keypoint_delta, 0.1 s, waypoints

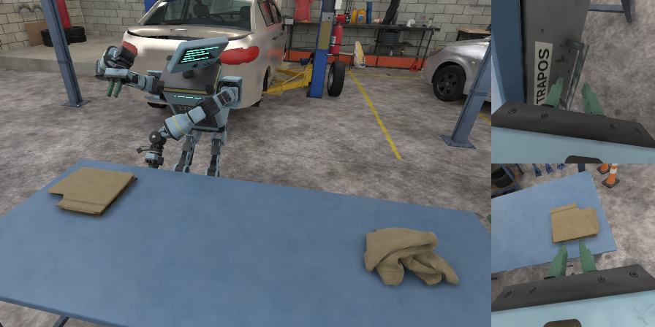R -598 435 1331, -15 68 -72, -98 0 20, 24. L -466 856 1277, -11 79 -60, 16 61 78, 36. Base. Camera 1588, 1 51 86, 100 -2 0

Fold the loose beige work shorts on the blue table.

R505502499499500501499500501 L501489509500499500500500500 B501500500
